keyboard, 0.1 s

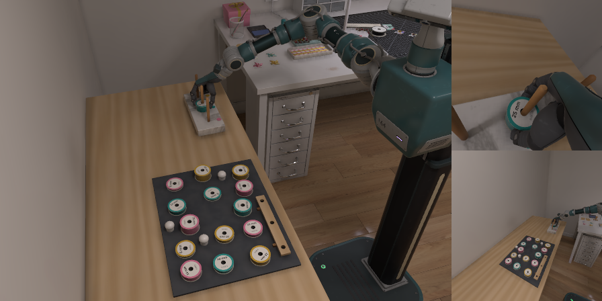R -115 892 1354, -13 95 -28, -91 0 41, 49, tips 16 12 124, 24 77 125, 6 76 125, -10 43 56, -22 42 51. Base. Camera 948, -2 64 76, 100 3 0

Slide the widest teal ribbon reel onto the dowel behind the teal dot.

> x2 thumb 0 -16 2 index 1 7 1 middle 0 8 2
